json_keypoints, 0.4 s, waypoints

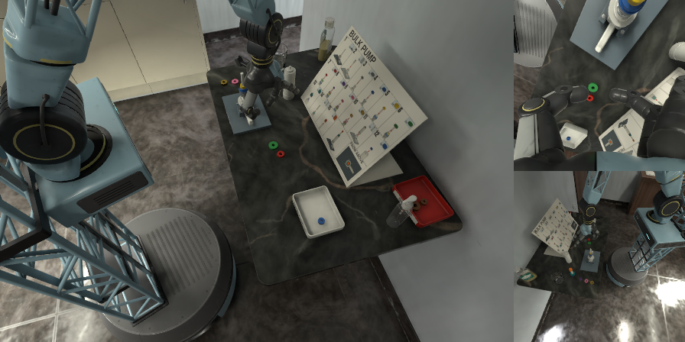R 567 23 870, -1 0 -100, 97 23 -1, 33, tips 0 -30 158, 30 124 157, 0 27 160, -30 125 157. Camera 202 -561 1551, 27 48 -83, 84 -54 -4
{"arm": {"points": [568.0, 22.3, 989.7, 540.8, 16.5, 869.9, 592.6, 28.7, 869.4], "thumb": [0.0, -29.7, 157.8], "index": [30.3, 124.5, 157.2], "middle": [0.0, 26.9, 160.2], "ring": [-30.3, 125.0, 156.6]}}

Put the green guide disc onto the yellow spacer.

{"arm": {"points": [564.8, -40.3, 904.7, 537.4, -40.0, 784.8, 590.7, -41.2, 784.5], "thumb": [0.0, -29.6, 157.8], "index": [30.3, 124.5, 157.4], "middle": [0.0, 27.0, 160.1], "ring": [-30.3, 125.0, 156.4]}}
